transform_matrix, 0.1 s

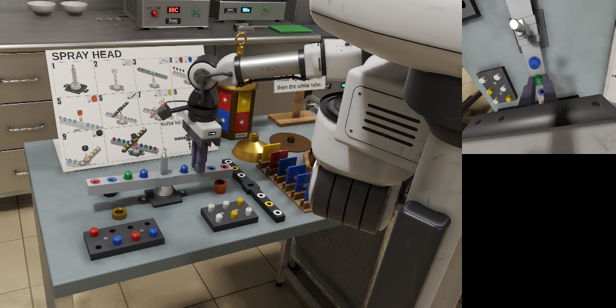R 682 -166 74, 1 1 -100, 93 -37 0, 16. Base. Camera 45 507 590, 56 -69 -46, -75 -66 9
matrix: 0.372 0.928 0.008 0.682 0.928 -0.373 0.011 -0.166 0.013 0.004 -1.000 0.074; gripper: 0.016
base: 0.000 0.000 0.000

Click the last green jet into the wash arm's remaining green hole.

matrix: 0.373 0.928 0.001 0.681 0.928 -0.373 0.011 -0.167 0.011 -0.004 -1.000 0.070; gripper: 0.000
